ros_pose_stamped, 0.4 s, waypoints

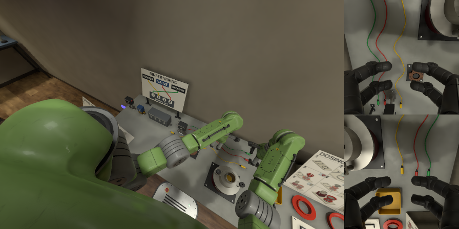R 505 -280 176, 0 1 -100, 100 1 0, 32, tips 18 -24 131, 18 24 131, -18 24 131, -18 -23 130. L 496 -59 177, 1 0 -100, -100 0 -1, 31, tips 18 24 130, 18 -24 130, -18 -23 130, -18 23 131. Base. Camera 100 32 872, 52 30 -80, 50 -87 0
right_pose: {position: {x: 0.5053, y: -0.2804, z: 0.1760}, orientation: {x: -0.704, y: -0.711, z: -0.002, w: 0.002}}
right_gripper: {position: 0.0318}
right_thumb: {thumb_x: 0.0184, thumb_y: -0.0241, thumb_z: 0.1306}
right_index: {index_x: 0.0184, index_y: 0.0237, index_z: 0.1305}
right_middle: {middle_x: -0.0184, middle_y: 0.0237, middle_z: 0.1305}
right_ring: {ring_x: -0.0184, ring_y: -0.0233, ring_z: 0.1304}
left_pose: {position: {x: 0.4958, y: -0.0594, z: 0.1767}, orientation: {x: -0.707, y: 0.707, z: -0.006, w: 0.003}}
left_gripper: {position: 0.0314}
left_thumb: {thumb_x: 0.0184, thumb_y: 0.0237, thumb_z: 0.1304}
left_index: {index_x: 0.0184, index_y: -0.0237, index_z: 0.1304}
left_middle: {middle_x: -0.0184, middle_y: -0.0233, middle_z: 0.1305}
left_ring: {ring_x: -0.0184, ring_y: 0.0233, ring_z: 0.1305}
base: {forward: 0.0000, left: 0.0000, turn_left: 0.000}

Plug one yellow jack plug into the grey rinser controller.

right_pose: {position: {x: 0.5044, y: -0.2767, z: 0.1319}, orientation: {x: -0.703, y: -0.711, z: -0.001, w: 0.002}}
right_gripper: {position: 0.0315}
right_thumb: {thumb_x: 0.0184, thumb_y: -0.0242, thumb_z: 0.1310}
right_index: {index_x: 0.0184, index_y: 0.0238, index_z: 0.1310}
right_middle: {middle_x: -0.0184, middle_y: 0.0238, middle_z: 0.1310}
right_ring: {ring_x: -0.0184, ring_y: -0.0242, ring_z: 0.1310}
left_pose: {position: {x: 0.4953, y: -0.0575, z: 0.1769}, orientation: {x: -0.707, y: 0.707, z: -0.007, w: 0.002}}
left_gripper: {position: 0.0313}
left_thumb: {thumb_x: 0.0184, thumb_y: 0.0238, thumb_z: 0.1311}
left_index: {index_x: 0.0184, index_y: -0.0229, index_z: 0.1298}
left_middle: {middle_x: -0.0184, middle_y: -0.0236, middle_z: 0.1306}
left_ring: {ring_x: -0.0184, ring_y: 0.0226, ring_z: 0.1300}
base: {forward: -0.0004, left: 0.0004, turn_left: 0.000}
